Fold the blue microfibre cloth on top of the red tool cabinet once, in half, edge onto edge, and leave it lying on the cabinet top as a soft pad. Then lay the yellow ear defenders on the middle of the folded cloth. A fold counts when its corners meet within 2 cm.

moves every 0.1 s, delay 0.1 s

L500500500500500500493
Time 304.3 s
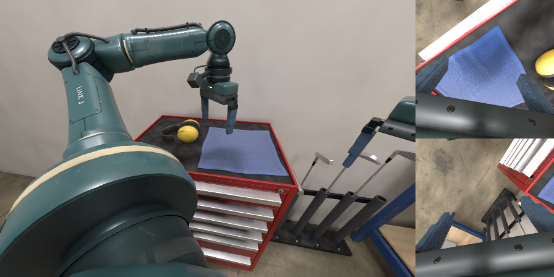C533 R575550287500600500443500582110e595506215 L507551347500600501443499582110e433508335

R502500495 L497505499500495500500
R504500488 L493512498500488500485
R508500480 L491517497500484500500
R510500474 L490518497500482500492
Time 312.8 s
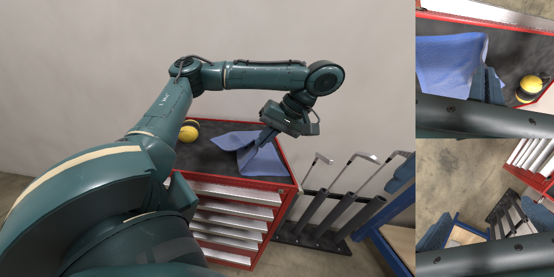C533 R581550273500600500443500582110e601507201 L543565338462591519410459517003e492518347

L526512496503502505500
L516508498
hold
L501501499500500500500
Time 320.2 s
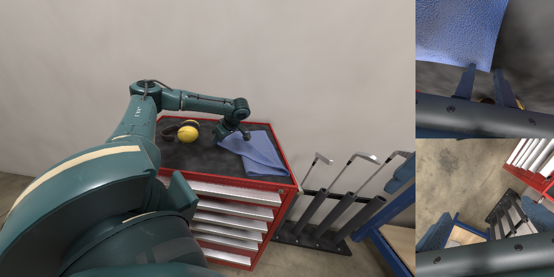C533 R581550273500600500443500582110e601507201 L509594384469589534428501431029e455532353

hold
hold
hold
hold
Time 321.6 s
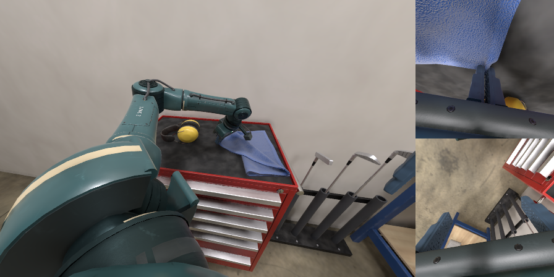C533 R581550273500600500443500582110e601507201 L511594385468589533428500431004e457532353

hold
hold
L502493500500505503500
L506483500500510507500
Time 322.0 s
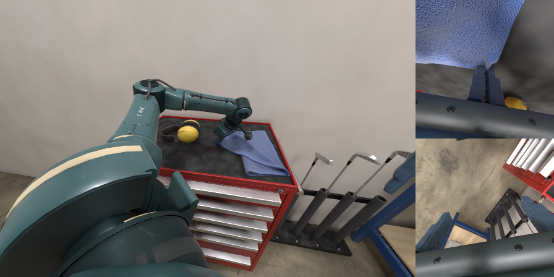C533 R581550273500600500443500582110e601507201 L511593385468589534426499433004e457531353

L510475500500513509500
L512472500500514510500
L515473501500515510500
L518476503500515510500e522484498
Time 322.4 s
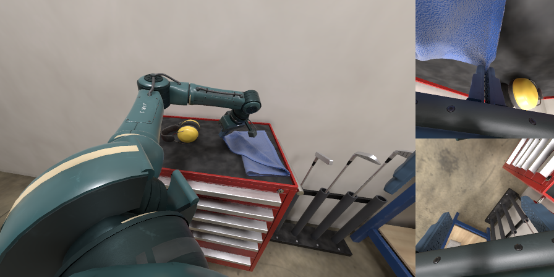C533 R581550273500600500443500582110e601507201 L516582385464584541415488449004e463527353

L522479505500515511500
L525481506500514511500
L527485507500515510500
L528487508500515510500
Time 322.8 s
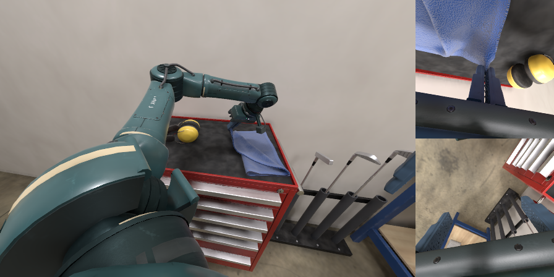C533 R581550273500600500443500582110e601507201 L527573388461578550408473471004e475521351

L529489509500515510500
L530491509500515510500
L530493509500515510500e530495493
L530495509500515510500e529495492
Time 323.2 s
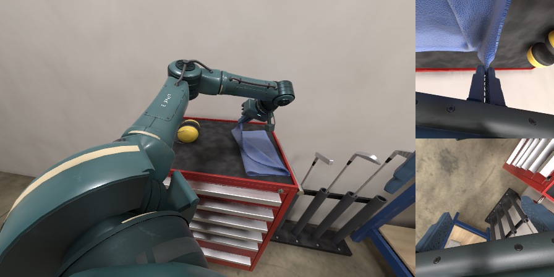C533 R581550273500600500443500582110e601507201 L540570392462572558409459491004e487519349

L530497509500515510500e528499492
L530499509500515510500e527502492
L529501510501515510500e525503492
L529503510501515510500e524504491
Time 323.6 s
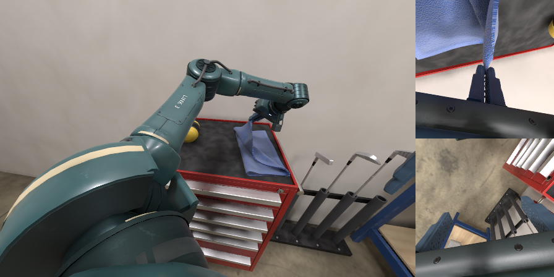C533 R581550273500600500443500582110e601507201 L552570396465566566416446510004e499519345

L528506511500516510500e523509493
L528507511500516510500e520516496
L528508512500515510500
L527509512500514510500
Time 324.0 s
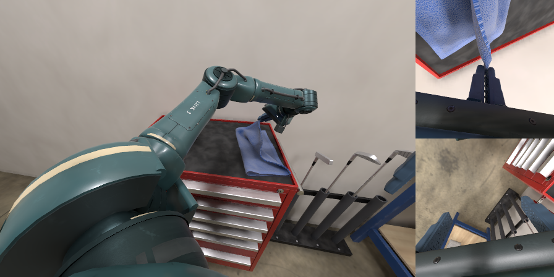C533 R581550273500600500443500582110e601507201 L563572401470562572428436525004e508525342

L523508510500513509500
L518507508500511507500
L510504505
hold
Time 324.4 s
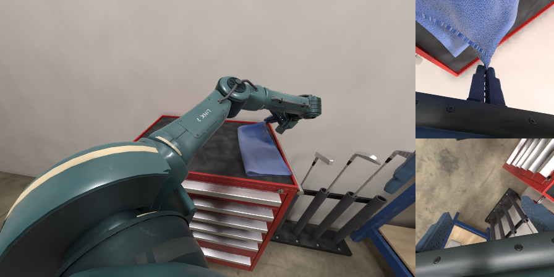C533 R581550273500600500443500582110e601507201 L570575404475560576439429535004e514529340

hold
hold
hold
hold
L506506503500501500500
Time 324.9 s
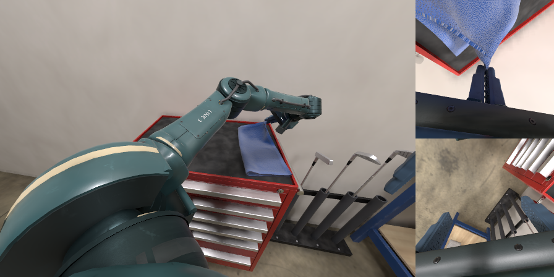C533 R581550273500600500443500582110e601507201 L570575404475559576438429535004e514529340

L512513506
L514520508
L513522508
L509521507
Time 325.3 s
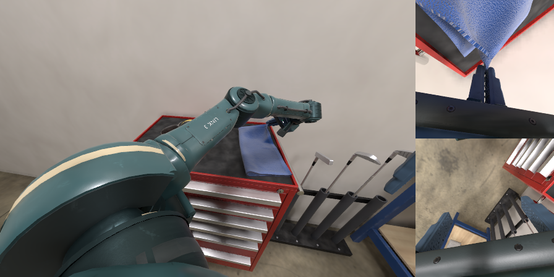C533 R581550273500600500443500582110e601507201 L576583408475559577439429535004e521536336

L506517505501500500516
L503510503
hold
hold
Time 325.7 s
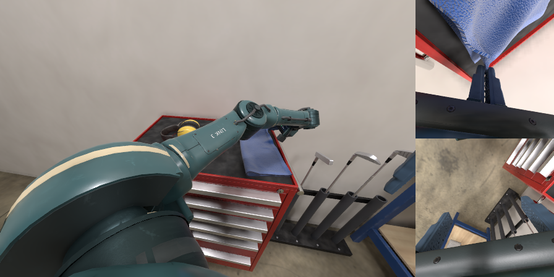C533 R581550273500600500443500582110e601507201 L577587409475559577439429535007e525541333

hold
hold
L501499498
L503495491
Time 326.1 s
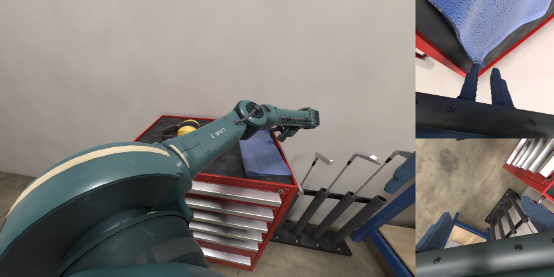C533 R581550273500600500443500582110e601507201 L577586409475559577439429535020e524541333

L506488483
L505476483
L502467487e495475500
L497469495499499499500
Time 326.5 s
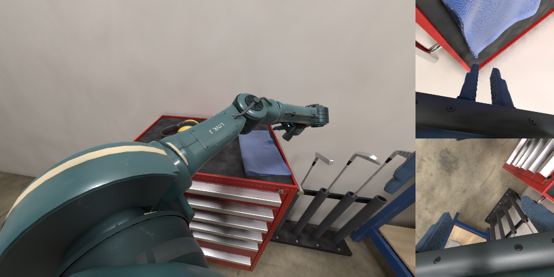C533 R581550273500600500443500582110e601507201 L579578402476559577439429535020e523534334

L493479500498498497509
L492489502495495493500
L493493501493492489510
L493496500492490487500
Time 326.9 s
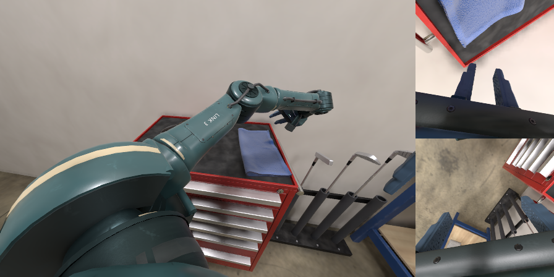C533 R581550273500600500443500582110e601507201 L575571402477567570428440534036e519529336

L494496500492490487507
L493497501491491487500
L493497500491491487507
L492497500491490487500
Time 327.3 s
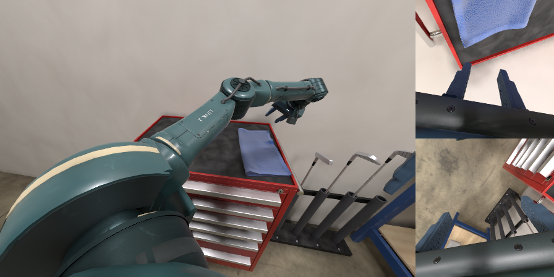C533 R581550273500600500443500582110e601507201 L573570402482578560415457531050e515528339

L493497500492490487507
L493497501492490487500
L494497500492491487506
L494497501491491487500
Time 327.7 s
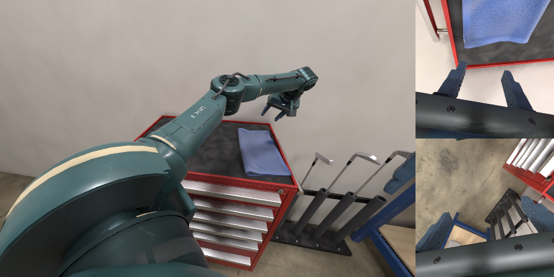C533 R581550273500600500443500582110e601507201 L570568402490587548405477522063e510527342

L494497501491491487507
L493497500492491487500e484495508
L494497500493491488500
L496498500495494493500
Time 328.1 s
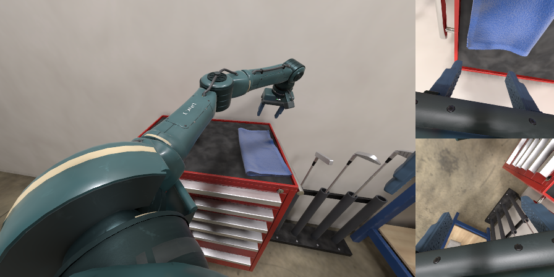C533 R581550273500600500443500582110e601507201 L567566403502594535400499509070e504525345

hold
hold
hold
hold
L505511504502502499500
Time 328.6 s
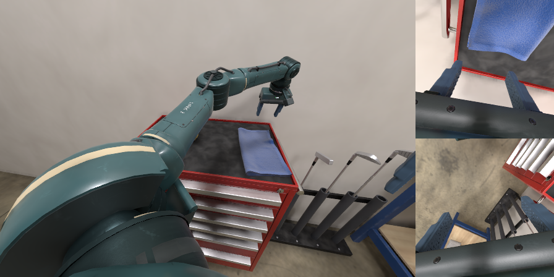C533 R581550273500600500443500582110e601507201 L567566402502594534400500508070e503525345

L511523508504504499496
L517534511506506499500
L520538513507507499494
L517534511506506499500
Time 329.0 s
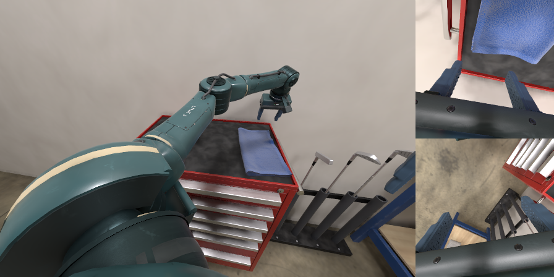C533 R581550273500600500443500582110e601507201 L573577406506591540401500514070e507532345

L512524508504504499500
L506511504
hold
hold
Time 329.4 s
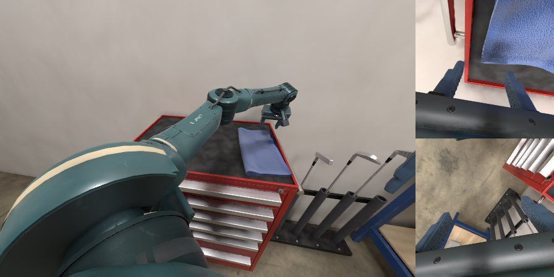C533 R581550273500600500443500582110e601507201 L577585409509589544402500519064e509536344

L500500500
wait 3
L500501500500500500465
L499503501
L499505501
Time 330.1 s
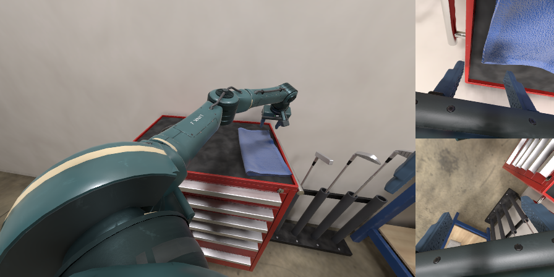C533 R581550273500600500443500582110e601507201 L577585409509589544402500519055e509536344

L499505501
L499505501
L499505501
L499505501
